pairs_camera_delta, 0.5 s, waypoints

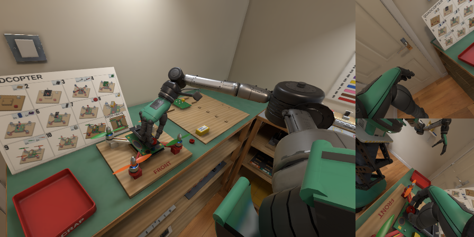R -85 67 511, -15 87 46, -65 27 -72, 18, tips 15 30 124, 24 62 125, 6 63 125, -10 43 56, -22 42 51. L -484 166 59, -11 84 53, 70 44 -56, 96, tips 15 12 123, 21 -106 124, 4 -106 125, -13 -107 122, -28 -104 102. Base. Head -46 26. Camera 1305, 10 -85 -52

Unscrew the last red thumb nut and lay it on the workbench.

R: position x=+2 y=+0 z=-2 rotation rx=-6.3 ry=+50.7 rz=+30.9 grip=+10 thumb thumb_x=+0 thumb_y=-4 thumb_z=+0 index index_x=+0 index_y=+5 index_z=+0 middle middle_x=+0 middle_y=+5 middle_z=+0 ring ring_x=+0 ring_y=-1 ring_z=+4 little little_x=+1 little_y=-2 little_z=+3 | L: position x=+1 y=+0 z=+0 rotation rx=-0.3 ry=-0.1 rz=-0.7 | base forward=+0 left=+0 turn_left=+0.0 | head pan=+0.2 tilt=+0.0
